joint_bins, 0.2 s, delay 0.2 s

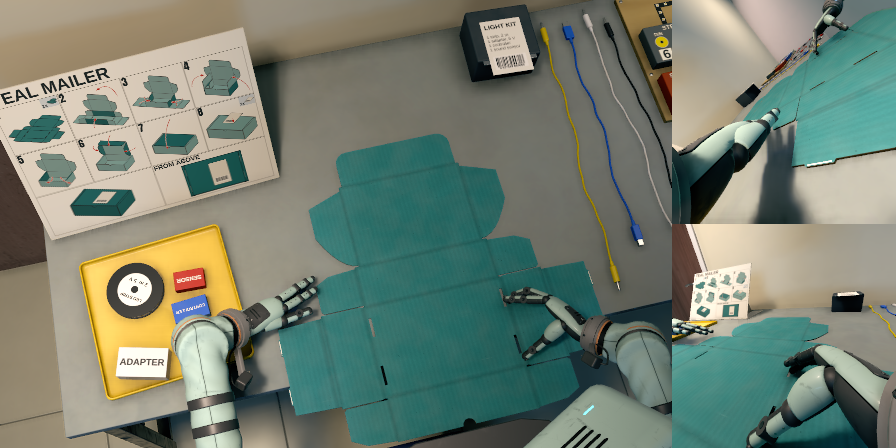R joints -18 13 -2 119 76 -64 26, 327 -152 822, 0 78 -63, 100 0 0, 81, tips 13 -11 103, 18 89 104, 3 89 106. L joints 11 22 4 91 93 -92 -30, 433 236 791, 1 -23 -97, -54 82 -20, 23, tips 47 -87 62, 22 -118 84, 4 -128 87. Torso joints 285. Base. Camera 92 216 2143, 34 -8 -94, -23 -97 0

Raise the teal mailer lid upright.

128 131 123 121 132 139 117 255 128 128 128 128 128 128 128 128 128 146 126 133 96 137 128 97 72 128 128 128 128 128 128 128 128 128 128 128 128 128
